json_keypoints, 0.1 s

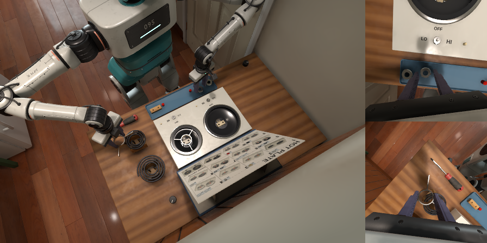R 301 -361 894, 0 -1 -100, -38 92 -1, 51. L 318 134 817, 0 0 -100, 3 -100 0, 48. Base. Camera 713 -324 1809, -29 24 -93, 67 75 -1
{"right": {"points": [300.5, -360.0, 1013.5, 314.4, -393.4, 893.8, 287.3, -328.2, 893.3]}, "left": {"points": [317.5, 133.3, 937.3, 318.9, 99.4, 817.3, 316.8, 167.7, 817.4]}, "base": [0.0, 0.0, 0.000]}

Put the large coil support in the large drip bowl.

{"right": {"points": [325.3, -315.7, 1021.2, 338.0, -343.6, 901.3, 312.3, -288.5, 901.1]}, "left": {"points": [317.5, 133.7, 937.2, 318.8, 99.7, 817.1, 316.7, 168.0, 817.2]}}
